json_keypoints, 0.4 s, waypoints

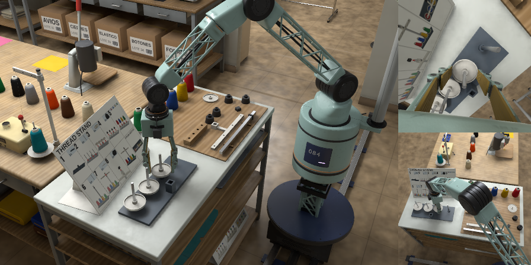R 747 -498 75, 7 5 -100, -52 85 0, 82. Camera 1784 256 1155, -71 -40 -58, -48 88 0
{"arm": {"points": [738.6, -504.0, 194.7, 774.0, -541.4, 75.0, 720.7, -454.8, 75.4]}}

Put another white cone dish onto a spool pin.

{"arm": {"points": [738.7, -503.7, 181.0, 772.0, -537.6, 61.5, 723.7, -458.9, 61.4]}}
